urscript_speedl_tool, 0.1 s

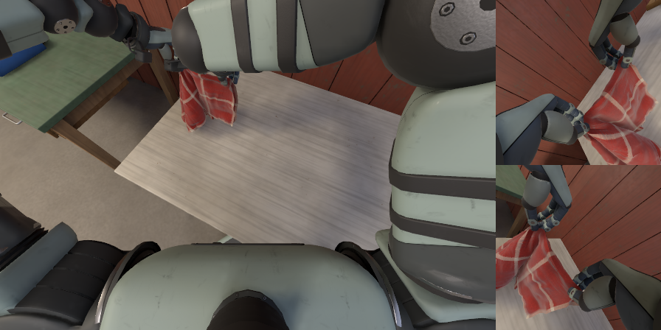R -56 342 405, -2 99 11, 15 -10 98, 0, tips 14 37 101, 18 49 104, 3 48 104, -11 45 103. L -178 338 458, 10 99 7, -60 12 -79, 0, tips 14 -36 103, 17 -48 106, 4 -46 104, -10 -42 102. Base. Head 0 64. Camera 1400, 0 90 44, 100 0 0

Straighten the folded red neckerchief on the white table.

speedl(in_tool([-0.017, -0.102, 0.068, 0.02, -0.04, 0.38]), a=5) # right
rq_move(255) # right
set_thumb([0.000, 0.000, 0.000]) # right
set_index([0.000, 0.000, 0.000]) # right
set_middle([0.000, 0.000, 0.000]) # right
set_ring([0.000, 0.000, 0.000]) # right
speedl(in_tool([0.030, 0.046, 0.089, -0.06, 0.04, 0.38]), a=5) # left
rq_move(255) # left
set_thumb([0.000, 0.000, 0.000]) # left
set_index([0.000, 0.000, 0.000]) # left
set_middle([0.000, 0.000, 0.000]) # left
set_ring([0.000, 0.000, 0.000]) # left
set_base([0.000, 0.000, 0.00])
set_head([0.00, 0.00])
